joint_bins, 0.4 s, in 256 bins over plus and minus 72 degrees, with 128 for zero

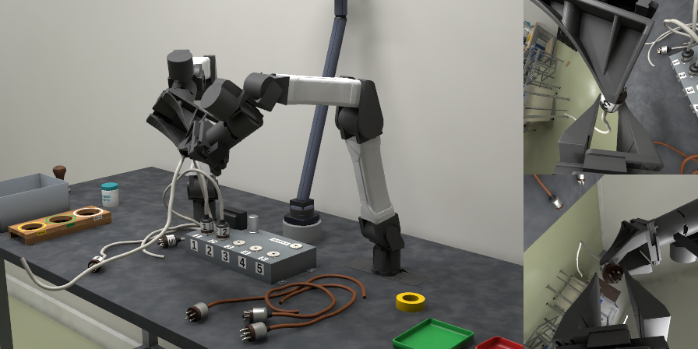R joints 40 -4 93 21 92 54, 402 22 325, 74 58 -34, -15 64 76, 42. L joints 17 14 68 60 48 85, 420 38 315, 24 -77 -59, -70 28 -66, 32. Camera 1539 1267 692, -71 -65 -25, -67 74 -2

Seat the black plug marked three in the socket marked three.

129 129 125 131 131 125 143 128 128 128 128 128 128 74
